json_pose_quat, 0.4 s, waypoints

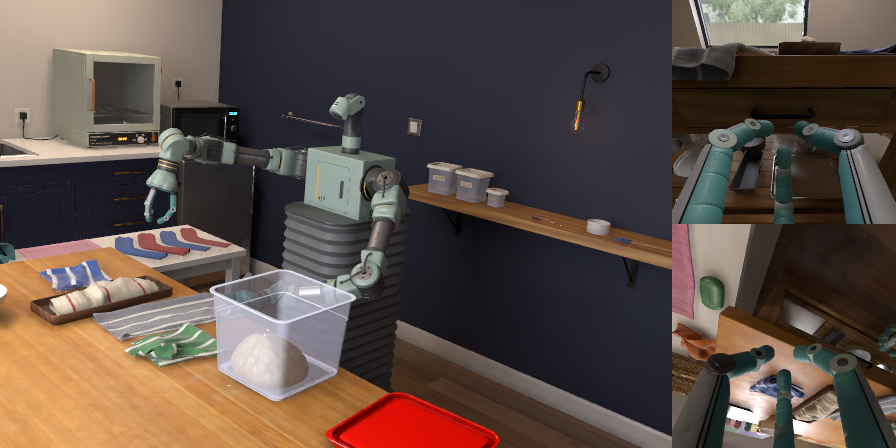R 690 -184 1018, 30 3 -95, 4 100 4, 26, tips 0 -21 147, 18 10 147, -18 11 147. L 684 147 812, 100 0 -4, 2 -87 50, 28, tips 0 22 147, 19 -11 146, -19 -11 147. Base. Camera 1769 1615 1579, -70 -67 -25, -70 71 9
{"right": {"position": [0.690, -0.184, 1.018], "rotation": [0.149, 0.024, 0.988, 0.018], "gripper": 0.026, "thumb": [0.000, -0.021, 0.147], "index": [0.018, 0.010, 0.147], "middle": [-0.018, 0.011, 0.147]}, "left": {"position": [0.684, 0.147, 0.812], "rotation": [0.179, 0.695, 0.186, 0.671], "gripper": 0.028, "thumb": [0.000, 0.022, 0.147], "index": [0.019, -0.011, 0.146], "middle": [-0.019, -0.011, 0.147]}, "base": [0.000, 0.000, 0.000]}

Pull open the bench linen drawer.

{"right": {"position": [0.690, -0.185, 1.017], "rotation": [0.149, 0.024, 0.988, 0.017], "index": [0.017, 0.010, 0.147], "middle": [-0.018, 0.010, 0.147]}, "left": {"position": [0.696, 0.147, 0.811], "gripper": 0.037, "thumb": [0.000, 0.027, 0.147], "index": [0.023, -0.014, 0.146], "middle": [-0.023, -0.013, 0.147]}}
